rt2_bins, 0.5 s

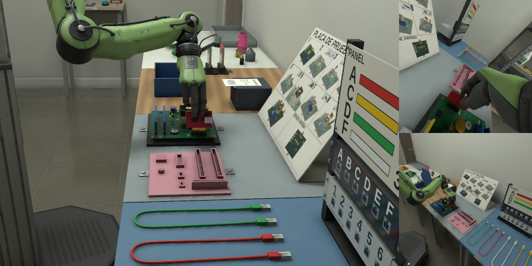R 347 -479 887, 0 -7 -100, -33 -94 7, 0, tips 14 42 124, 24 54 125, 5 53 125, -10 43 56. Base. Camera -100 -1433 1273, 40 83 -39, 91 -42 2

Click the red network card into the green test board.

0 128 130 126 129 130 128 254 128 128 128 128 127 128 128 126 127 128 128 128 128 128 128
